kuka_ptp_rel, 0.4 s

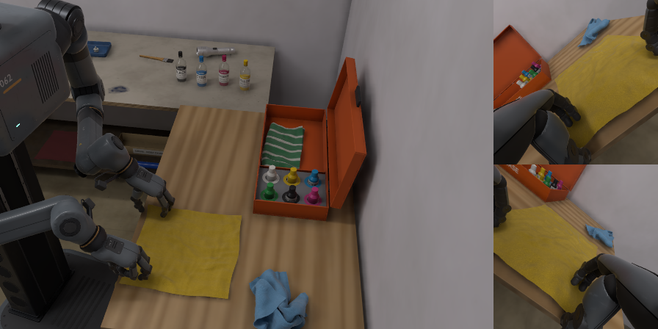R joints -17 35 -37 127 -4 -60 37, 402 -152 24, 0 1 -100, 98 19 1, 47, tips 17 15 123, 26 78 124, 6 78 125, -13 40 67. L joints -9 23 -58 119 -30 -82 71, 363 57 17, -1 1 -100, -98 -19 0, 47, tips 17 -15 123, 26 -78 125, 6 -78 124, -13 -40 67. Torso joints 713. Base. Camera 850 -742 1027, -20 71 -67, 95 30 4

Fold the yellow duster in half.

R: PTP_REL {A1 0.25, A2 -0.37, A3 -0.20, A4 -1.23, A5 -0.20, A6 0.79, A7 0.07}
R: GRIP(47.0)
L: PTP_REL {A1 0.12, A2 -0.20, A3 0.00, A4 -0.93, A5 -0.02, A6 0.58, A7 0.33}
L: GRIP(46.5)
